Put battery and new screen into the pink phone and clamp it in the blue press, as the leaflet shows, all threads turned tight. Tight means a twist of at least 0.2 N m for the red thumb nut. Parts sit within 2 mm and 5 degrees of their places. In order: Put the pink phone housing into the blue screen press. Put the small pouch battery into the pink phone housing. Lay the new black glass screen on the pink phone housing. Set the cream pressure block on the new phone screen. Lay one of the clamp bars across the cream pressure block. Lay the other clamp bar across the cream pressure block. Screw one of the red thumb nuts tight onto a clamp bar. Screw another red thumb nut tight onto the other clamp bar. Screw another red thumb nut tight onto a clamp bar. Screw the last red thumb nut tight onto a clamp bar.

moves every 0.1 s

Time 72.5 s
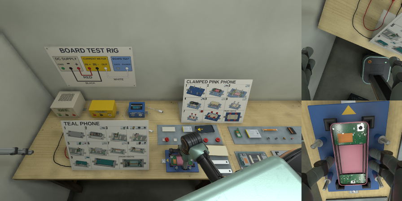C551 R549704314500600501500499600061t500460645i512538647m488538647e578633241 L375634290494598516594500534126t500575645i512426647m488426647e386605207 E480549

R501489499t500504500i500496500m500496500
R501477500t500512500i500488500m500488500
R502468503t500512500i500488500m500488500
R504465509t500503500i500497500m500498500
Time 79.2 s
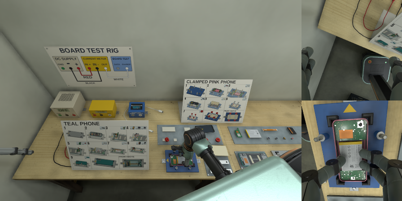C551 R550702314495600494499506600023t500481646i512521646m488521647e582632245 L375634290494598516594500534126t500575645i512426647m488426647e386605207 E480549

R501500499501500497500
R500501500501500495500
hold
R500500500
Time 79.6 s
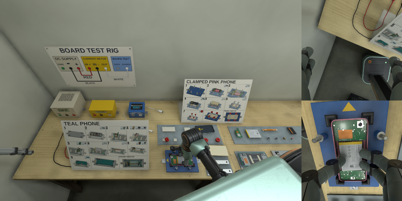C551 R550703315500600495499505600023t500481646i512521646m488521647e579633244 L375634290494598516594500534126t500575645i512426647m488426647e386605207 E480549

R500500499503500500500
R501500499507500500500
R501501498
R501501498
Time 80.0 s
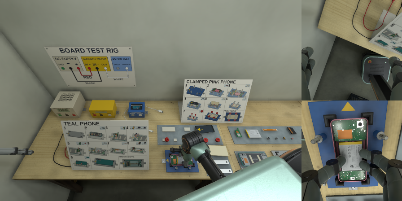C551 R550703315500600501499499600023t500481646i512521646m488521647e579632241 L374634290494598516594500534126t500575645i512426647m488426647e386605207 E480549

hold
hold
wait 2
Rt500506498m500494498
Rt500504498i500498499m500496498
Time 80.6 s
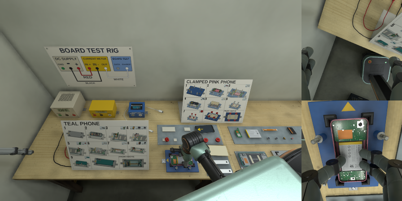C551 R550703314500600501499499600023t500481645i512521646m488521647e579632241 L375634290494598516594500534126t500575645i512426647m488426647e386605207 E480549

Rt500499499i500499500m500499499
Rt500496500i500501501m500501500
hold
Rt500496501m500502500
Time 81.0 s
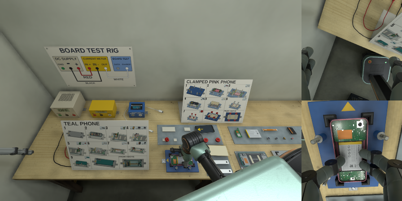C551 R550703314500600501499499600024t500480645i512521646m488521646e579632241 L375634290494598516594500534126t500575645i512426647m488426647e386605207 E480549

Rt500496501
R501498499i500502500
R501497500t500495500i500506500m500504500
R500493500t500495500m500505500
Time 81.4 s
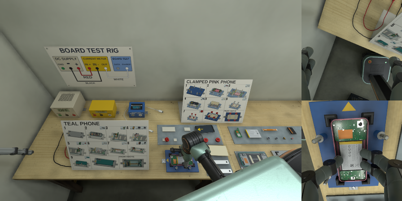C551 R550703314500600501499499600030t500476646i512523647m488523646e580632241 L374634290494598516594500534126t500575645i512426647m488426647e386605207 E480549

R500489500m500504500
R501486499t500499500
R501487499
R501492499
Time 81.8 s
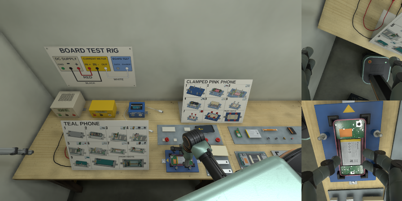C551 R550698314500600501499499600037t500472646i512527647m488526646e581632241 L375634290494598516594500534126t500575645i512426647m488426647e386605207 E480549

hold
hold
hold
R501490500t500494500i500506500m500506500
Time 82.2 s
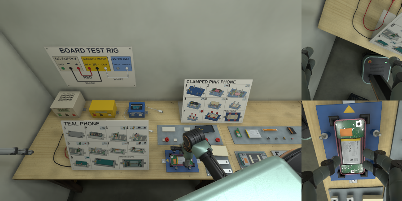C551 R550697314500600501499499600038t500472646i512527647m488527646e581632241 L374634290494598516594500534126t500575645i512426647m488426647e386605207 E480549

R503481502
R510480510501499500500
R518484519
R527490529500498500500t500499500
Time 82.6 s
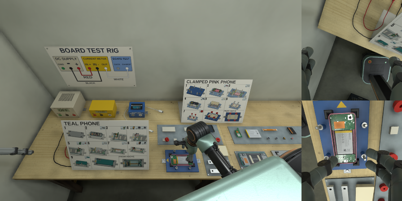C551 R555690320500600502498498600049t500467646i512532647m488532646e587630246 L375634290494598517594500534126t500575645i512426647m488426647e386605207 E480549

R533496536499498500500m500501500
R535499538
R536499538500498500500
R536499538
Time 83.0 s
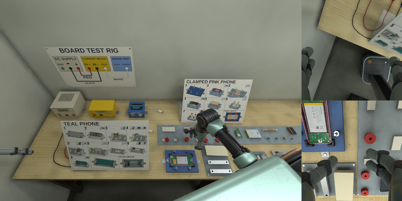C551 R569690336500600501495499600049t500466646i512533647m488533646e599625260 L374634290494598516594500534126t500575645i512426647m488426647e386605206 E480549

R536499539500498500500
R535499539500498500500
R534499538
R535499538500498500500
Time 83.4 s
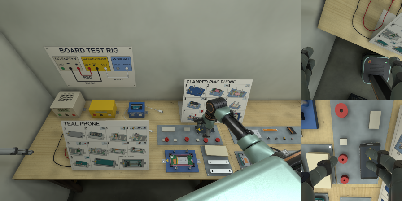C551 R584690352500600500493500600049t500466646i512533647m488533646e602620274 L374634290494598516594500534126t500575645i512426647m488426647e386605207 E480549

R533501535
R527507528501498500500
R518513519
R509512509
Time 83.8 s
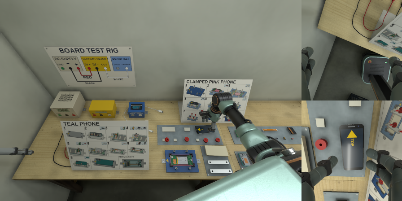C551 R594693363499600500491500600049t500466646i512533647m488533646e599617285 L374633290494598516594500534126t500575645i512426647m488426647e385605206 E480549

R503508502
hold
hold
hold
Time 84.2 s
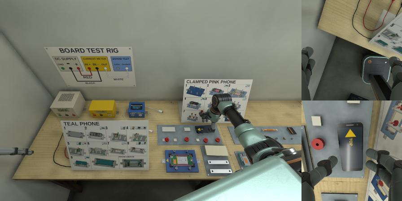C551 R594695363500600500491500600049t500466646i512533647m488533646e598617286 L374634290494598516594500534126t500575645i512426647m488426647e385605206 E480549

hold
hold
hold
R499499499
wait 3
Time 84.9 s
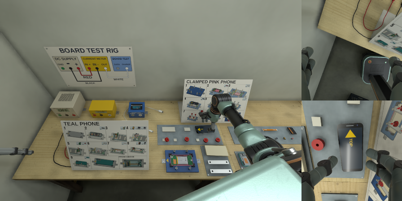C551 R594695363500600500491500600049t500466646i512533647m488533646e598617286 L375634290494598516594500534126t500575645i512426647m488426647e386605206 E480549

R500507499
R500516499
R500521499
R501519499
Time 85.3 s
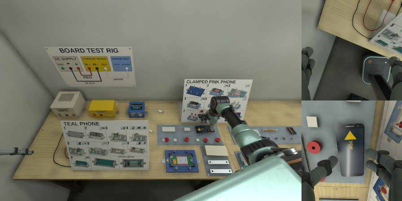C551 R594701363500600500491500600049t500466646i512533647m488533646e595618287 L374634290494598516594500534126t500575645i512426647m488426647e385605206 E480549

R500513499
R500506499
hold
hold
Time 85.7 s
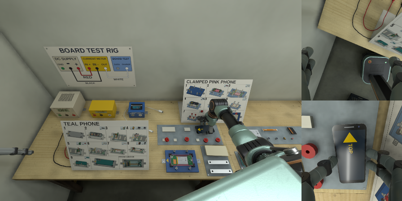C551 R593704363500600500491500600049t500466646i512533647m488533646e593619288 L375634290494598516594500534126t500575645i512426647m488426647e386605206 E480549

Rt500504500i500496500m500496500
Rt500505500i500495500m500495500
Rt500505500i500495500
Rt500505500i500495500m500495500
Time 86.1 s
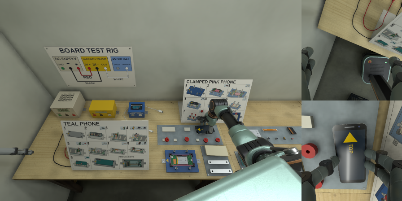C551 R593704363500600500491500600042t500470646i512529647m488529647e593619288 L375634290494598516594500534126t500575645i512426647m488426647e386605206 E480549

Rt500505500i500495500m500495500
Rt500505500i500494500m500495500
R501500499t500505500i500494500m500495500
Rt500501500i500499500m500499500
Rt500505499i500496499m500497499
Rt500508497i500494498m500495498
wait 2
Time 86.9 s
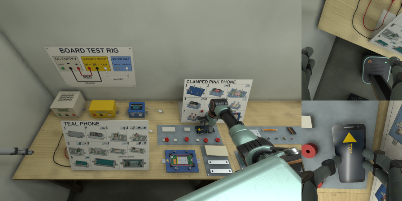C551 R594704364500600501491499600036t500473646i512526647m488526647e593619288 L375634290494598516594500534126t500575645i512426647m488426647e386605206 E480549

hold
Rt500508498
hold
R501498499
R501489499
R499478498
R495467494
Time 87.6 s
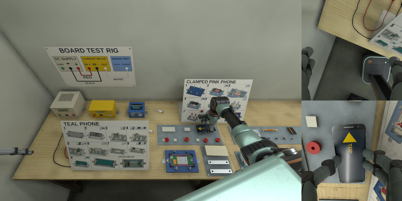C551 R593699363500600501491500600036t500473646i512526647m488526647e595619286 L375634290494598516594500534126t500575645i512426647m488426647e385605206 E480549

R488464486499501500500
R478471475
R468485465499502501500
R463495459499502501500
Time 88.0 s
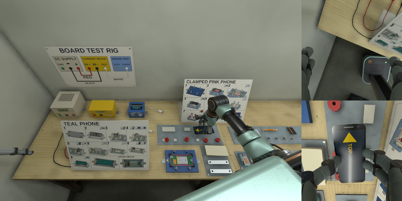C551 R583689352500600500493500600036t500473646i512526647m488526647e602619277 L374633290494598516594500534126t500575645i512426647m488426647e385605206 E480549

R462498458498502501500
R461500457498502501500
R461500457499502501500
R461500457499502501500
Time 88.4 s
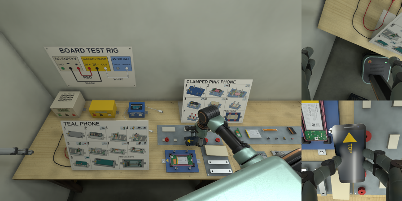C551 R567689334499600499496501600036t500473646i512526647m488526647e600624264 L374634290494598516594500534126t500575645i512426647m488426647e386605206 E480549

R462499458499502501500
R462499459498502501500
R465501461
R473508470499501501500
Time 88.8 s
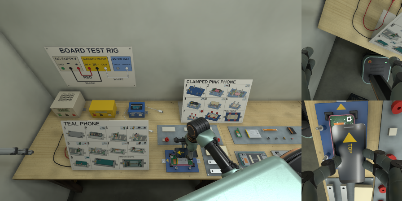C551 R552689318498600497498503600036t500473646i512526647m488526647e588630250 L375634290494598516594500534126t500575645i512426647m488426647e386605207 E480549

R483516480499501501500
R492524490
R498528497499501500500
R501521500
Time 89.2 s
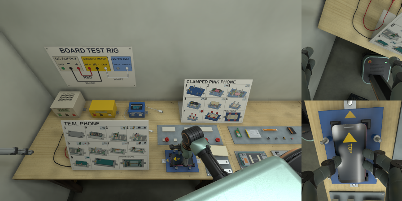C551 R548700315498600495500505600036t500473646i512526647m488526647e580633244 L374634290494598516594500534126t500575645i512426647m488426647e386605207 E480549

R501509500
hold
hold
hold
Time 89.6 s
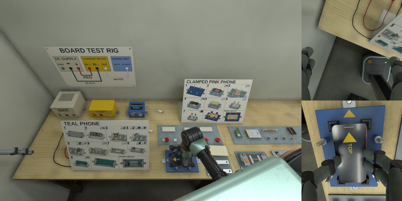C551 R548701315498600495500505600036t500473646i512526647m488526647e579633244 L375634290494598516594500534126t500575645i512426647m488426647e386605207 E480549

hold
hold
hold
R501500500
R502500500
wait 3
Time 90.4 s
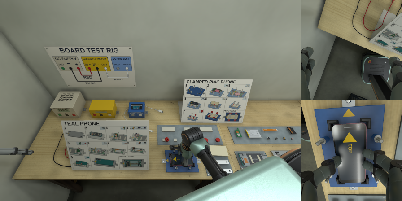C551 R549701315498600495500505600036t500473646i512526647m488526647e580633244 L375634290494598516594500534126t500575645i512426647m488426647e386605207 E480549

R501501499
R501503499
R501503499
hold
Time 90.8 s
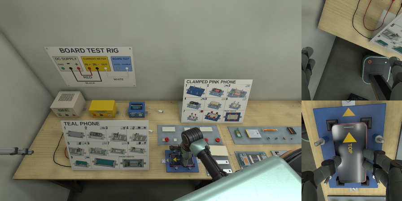C551 R549702315498600495500505600036t500473646i512526647m488526647e579633244 L375634290494598516594500534126t500575645i512426647m488426647e386605207 E480549

R501500499500500499500
R501500499500500498500
R500500500
R501500501501500499500
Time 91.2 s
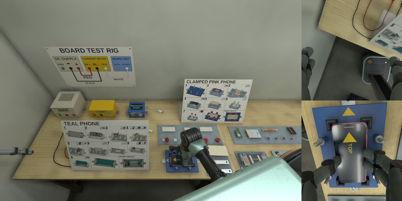C551 R549702315500600495500505600036t500473646i512526647m488526647e578633244 L375634290494598516594500534126t500575645i512426647m488426647e386605207 E480549

R501500500503500500500
R501500499505500500500
R501501498504500500500
hold
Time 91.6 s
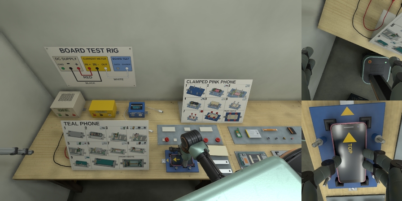C551 R549703315500600501500499600036t500473646i512526647m488526647e578633242 L375634290494598516594500534126t500575645i512426647m488426647e386605207 E480549

R500501499
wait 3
Rt500505499i500496499m500496499
R501500499t500501500i500499500m500499500
Rt500498500i500502500m500502500
Rt500497500
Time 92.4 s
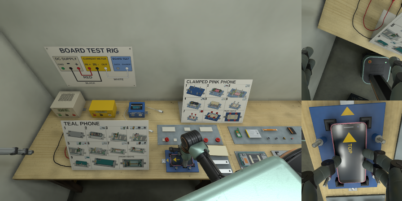C551 R549703315500600501500499600036t500473645i512526647m488526646e578633241 L375634290494598516594500534126t500575645i512426647m488426647e386605207 E480549

Ri500503500
Rt500496500m500503500
Ri500503500
Rt500499500i500503500
hold
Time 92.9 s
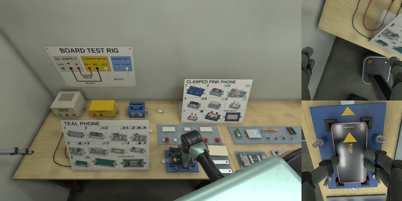C551 R549703315500600501500499600042t500470645i512528646m488529646e578633241 L375634290494598516594500534126t500575645i512426647m488426647e386605207 E480549

Rt500501500m500500501
R500498500m500499500
R500497500t500496500i500504500m500503500
R501496499t500496500i500503500
R501495499
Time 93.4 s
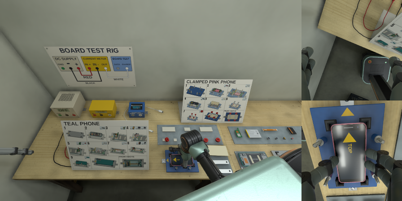C551 R549702315500600501500499600047t500467645i512532646m488531647e578633241 L375634290494598516594500534126t500575645i512426647m488426647e386605207 E480549

R501494499m500502500
R501494500
R501496500
hold
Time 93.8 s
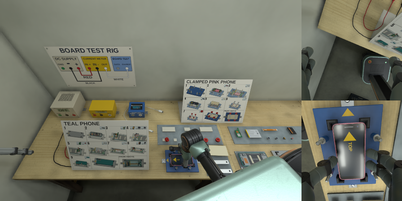C551 R549700315500600501500499600049t500466645i512532646m488533647e579632241 L374634290494598516594500534126t500575645i512426647m488426647e386605207 E480549

R501499499
hold
R501498499t500496500i500505500m500504500
R501490499t500491500i500510500m500509500
R502481500t500491500i500509500
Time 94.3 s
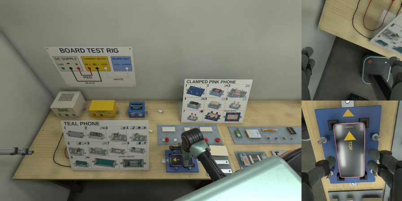C551 R549697315500600501500499600060t500461645i512538646m488538647e579632241 L375634290494598516594500534126t500575645i512426647m488426647e386605207 E480549

R509476501m500506500
R519476504
R533484507
R545493510500501500500
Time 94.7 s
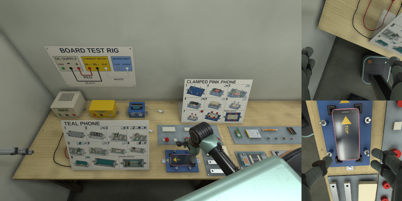C551 R558689317500600501500499600068t500457645i512542646m488541647e592629245 L375634290494598516594500534126t500575645i512426647m488426647e386605207 E480549

R551499512
R553500512
R553500512500501501500
R553499512
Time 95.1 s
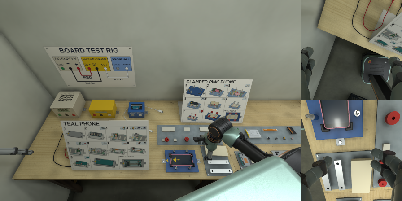C551 R580690322499600501501499600068t500457645i512542646m488541647e615613254 L374634290494598516594500534126t500575645i512426647m488426647e385605207 E480549

R552499512500501500500
R549500511
R542504510
R532508507500501500500
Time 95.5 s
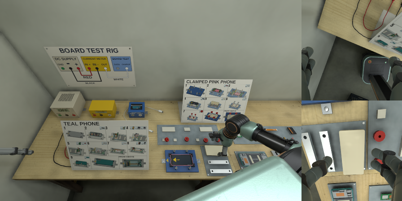C551 R598691327499600500502500600068t500457645i512542646m488542647e628597261 L374633290494598516594500534126t500575645i512426647m488426647e385605207 E480549

R518509502
R506506500
R500503499
hold
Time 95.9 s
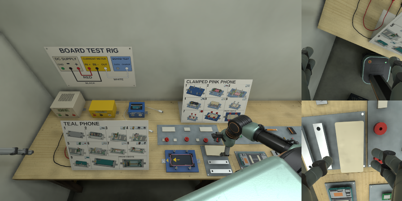C551 R602694328499600500503500600068t500457645i512542646m488542647e627598262 L374634290494598516594500534126t500575645i512426647m488426647e385605207 E480549

hold
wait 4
R499499498
hold
R500499499
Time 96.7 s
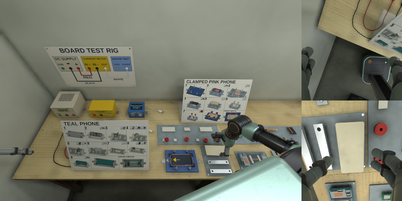C551 R601693328500600500503500600068t500457645i512542646m488542647e627599261 L374634290494598516594500534126t500575645i512426647m488426647e385605207 E480549

hold
R501501499
R501509499
R500519499
R499524499
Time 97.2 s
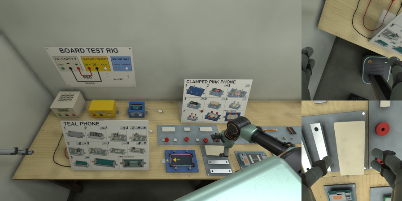C551 R601697328500600500503500600068t500457645i512542646m488542647e624603260 L374634290494598516594500534126t500575645i512426647m488426647e385605207 E480549

R499524499
R500516499
R500506499
hold
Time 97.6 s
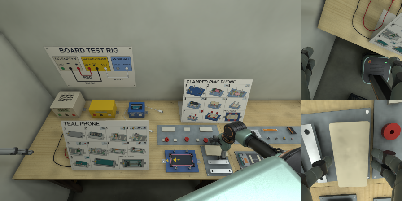C551 R601705327500600500503500600068t500457645i512542646m488542647e619610259 L374634290494598516594500534126t500575645i512426647m488426647e386605207 E480549

hold
hold
Rt500505500i500495500m500495500
hold
Rt500505500i500495500m500495500
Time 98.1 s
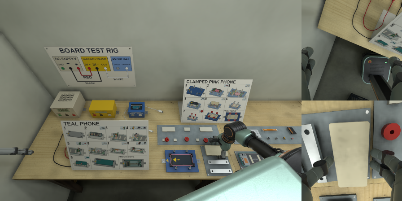C551 R601705327500600500503500600062t500460645i512539646m488539647e619609259 L374634290494598516594500534126t500575645i512426647m488426647e385605207 E480549

Rt500505500i500495500m500495500
Rt500505500i500495500m500495500
Rt500499500i500495500m500495500
R500500499t500503500i500498500m500498500
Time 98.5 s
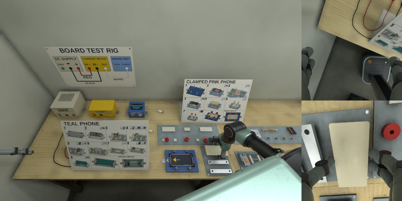C551 R601704327500600500503500600057t500461646i512535647m488535647e619609259 L374634290494598516594500534126t500575645i512426647m488426647e385605207 E480549

Rt500509498i500495499m500495499
Rt500516497i500492498m500492498
Rm500491498
Rt500515497i500490498m500489498
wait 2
R501489500
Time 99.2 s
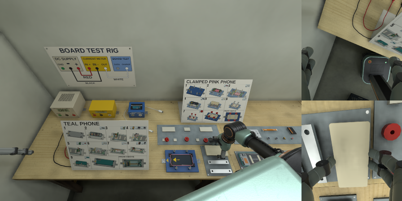C551 R601705327500600500503500600054t500464645i512535646m488535646e619610259 L374634290494598516594500534126t500575645i512426647m488426647e386605207 E480549

R500478499
R494467498
R484464494
R468472491
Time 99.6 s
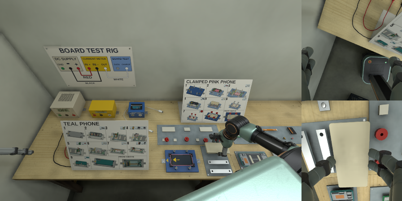C551 R597692326500600500503500600054t500464645i512535646m488535646e626600260 L374633290494598516594500534126t500575645i512426647m488426647e385605207 E480549

R455485487500499500500
R448495486
R446497486500499500500
R444498486
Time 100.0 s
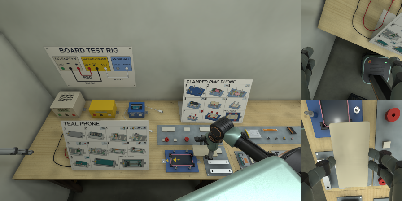C551 R575690321500600500501500600054t500464645i512535646m488535646e617612254 L374633290494598516594500534126t500575645i512426647m488426647e385605207 E480549

R445499485500499500500
R448499486500499500500
R450500487500498500500
R460506489
